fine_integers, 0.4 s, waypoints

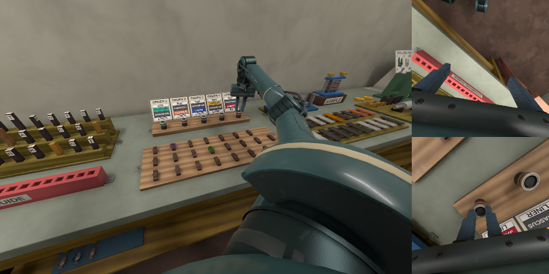R 408 -672 46, 3 -2 -100, 78 63 1, 20. L 425 200 206, 0 0 -100, 0 100 0, 110. Base. Head -48 35. Camera 86 -61 333, 55 -61 -57, -74 -67 0
40813,-67216,4627,13414,28067,-37,1951,42488,19974,20636,-28,31383,-74,11000,0,0,0,-8300,6113

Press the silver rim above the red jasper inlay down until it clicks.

40849,-67261,5130,13551,28356,79,5951,42725,19600,20707,-31,31407,-2,11000,5,15,5,-8290,6113
